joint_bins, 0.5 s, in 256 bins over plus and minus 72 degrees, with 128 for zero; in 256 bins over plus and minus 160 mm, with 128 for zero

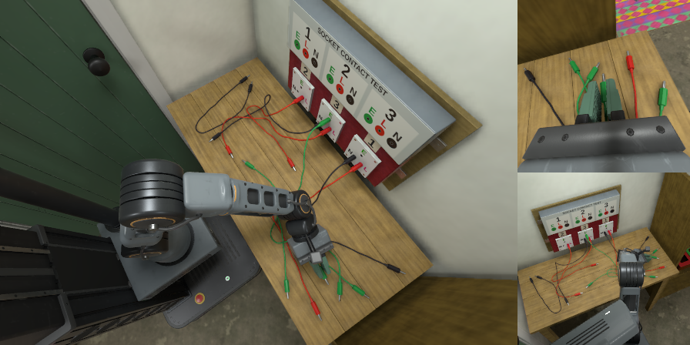R joints 26 22 119 -82 57 -48, 389 -330 825, -13 -86 -50, -99 14 1, 12. Torso joints 315. Base. Camera 294 -270 1541, 15 33 -93, 82 -56 -7

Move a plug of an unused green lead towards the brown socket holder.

132 130 123 78 88 134 0 128 128 128 128
